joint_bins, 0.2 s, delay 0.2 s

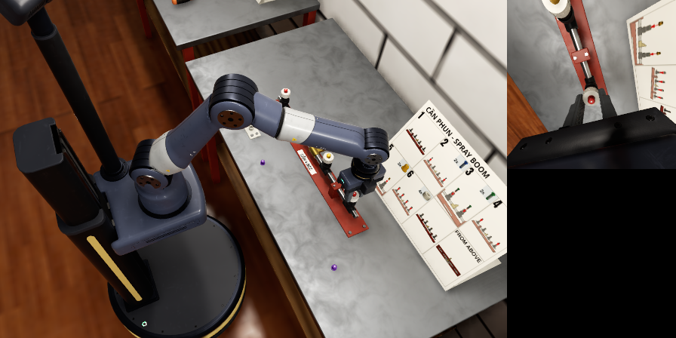R joints 30 44 59 0 76 60, 537 -281 118, 0 -1 -100, 100 -1 0, 29. Torso joints 473. Base. Camera 57 -695 1130, 22 50 -84, 92 -40 0

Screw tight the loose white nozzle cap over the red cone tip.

128 128 128 127 128 212 39 128 128 128 128
